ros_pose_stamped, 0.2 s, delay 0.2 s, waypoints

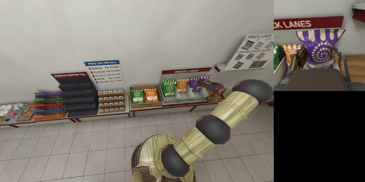R 644 -583 1079, 92 0 -40, 0 -100 0, 83. Base. Head -6 53. Camera 53 174 1791, 60 -6 -80, -10 -100 0
pose: {position: {x: 0.6439, y: -0.5832, z: 1.0789}, orientation: {x: 0.836, y: 0.001, z: 0.549, w: 0.000}}
gripper: {position: 0.0828}
base: {forward: 0.0000, left: 0.0000, turn_left: 0.000}
head: {pan: -0.100, tilt: 0.921}

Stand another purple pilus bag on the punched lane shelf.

pose: {position: {x: 0.6443, y: -0.5814, z: 1.0787}, orientation: {x: 0.836, y: 0.000, z: 0.549, w: 0.000}}
gripper: {position: 0.0817}
